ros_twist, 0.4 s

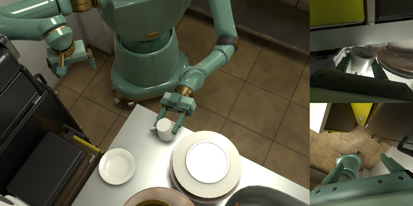R 398 -315 132, 0 0 -100, 0 -100 0, 110. L 654 -74 55, 74 -67 1, 63 70 33, 59. Camera 1013 -171 1026, -42 8 -90, 27 96 -4

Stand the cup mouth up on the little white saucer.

right_twist: {linear: {x: 0.000, y: 0.000, z: 0.000}, angular: {x: 0.00, y: 0.00, z: 0.00}}
right_gripper: {position: 0.110}
left_twist: {linear: {x: -0.014, y: -0.056, z: 0.065}, angular: {x: 0.83, y: -0.66, z: -0.03}}
left_gripper: {position: 0.050}
